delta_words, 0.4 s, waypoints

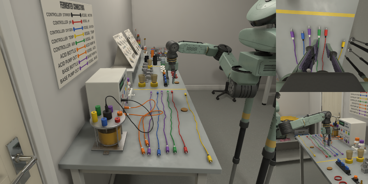R 213 424 1234, 0 99 11, 100 0 -4, 24. Base. Camera 528, -1 37 93, 100 4 0

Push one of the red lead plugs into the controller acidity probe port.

R right 17 down 49 away 21 cw 3 B500500500
